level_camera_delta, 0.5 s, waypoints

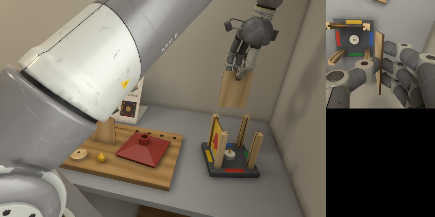R 267 218 703, -14 98 11, 0 -11 99, 0, tips 0 -11 176, 30 10 178, 0 9 178, -30 9 178. Camera 537, 2 46 89, 100 -5 0

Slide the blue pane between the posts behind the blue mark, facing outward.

R493514475501497495501t500524488i500489495m500486494r500488494
